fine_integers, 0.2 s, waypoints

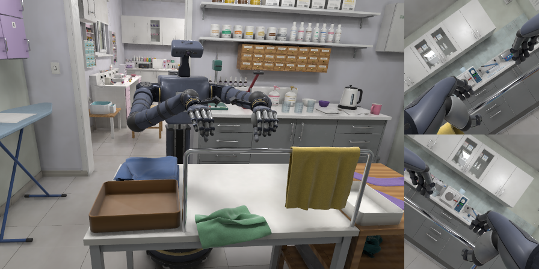R 779 -75 350, 62 3 -78, 79 -6 62, 46, tips 15 16 124, 21 77 125, 4 77 125, -12 78 121, -28 80 109. L 812 97 351, 57 -24 -78, -76 20 -62, 46, tips 15 -16 124, 21 -77 126, 4 -77 125, -12 -78 122, -28 -80 110. Base. Camera 1549 -330 614, -91 28 -31, 28 96 4
77940,-7543,34983,18969,18099,6909,4572,1462,1650,12414,2088,7730,12544,408,7713,12520,-1243,7781,12147,-2777,7990,10934,81227,9718,35089,-16032,21552,-8064,4616,1499,-1625,12434,2100,-7735,12552,358,-7747,12549,-1227,-7788,12169,-2776,-7994,10950,0,0,0

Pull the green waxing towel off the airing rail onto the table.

79032,-7693,34575,19000,18095,6990,4622,1469,1596,12385,2085,7748,12510,395,7674,12511,-1239,7797,12125,-2772,7946,10946,82358,9544,34662,-16003,21574,-7964,4572,1511,-1633,12436,2103,-7657,12562,354,-7756,12547,-1224,-7805,12171,-2703,-8034,10965,-1,0,-1
